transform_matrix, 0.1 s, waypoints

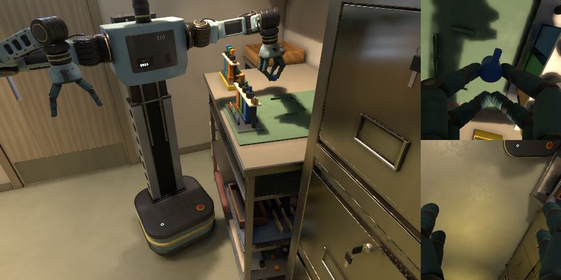R 302 -329 1093, 0 0 -100, 0 100 0, 112, tips 19 -66 131, 19 66 131, -19 66 131, -19 -66 131. L 362 409 1054, 2 11 -99, -15 -98 -11, 16, tips 18 16 131, 19 -16 131, -19 -6 128, -19 6 128. Base. Camera 1177 -307 1402, -76 39 -52, 48 87 -6
right matrix: -1.000 0.000 -0.002 0.302 0.000 1.000 -0.001 -0.329 0.002 -0.001 -1.000 1.093; gripper: 0.112; thumb: 0.019 -0.066 0.131; index: 0.019 0.066 0.131; middle: -0.019 0.066 0.131; ring: -0.019 -0.066 0.131
left matrix: 0.989 -0.150 0.018 0.362 -0.151 -0.982 0.111 0.409 0.001 -0.112 -0.994 1.054; gripper: 0.016; thumb: 0.018 0.016 0.131; index: 0.019 -0.016 0.131; middle: -0.019 -0.006 0.128; ring: -0.019 0.006 0.128
base: 0.000 0.000 0.000

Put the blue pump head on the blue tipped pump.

right matrix: -1.000 0.001 -0.001 0.302 0.001 1.000 -0.001 -0.328 0.001 -0.001 -1.000 1.093
left matrix: 0.685 -0.728 0.016 0.369 -0.726 -0.680 0.106 0.368 -0.066 -0.084 -0.994 1.064; gripper: 0.001; thumb: 0.018 0.004 0.127; index: 0.021 0.001 0.124; middle: -0.019 0.001 0.125; ring: -0.019 -0.001 0.124
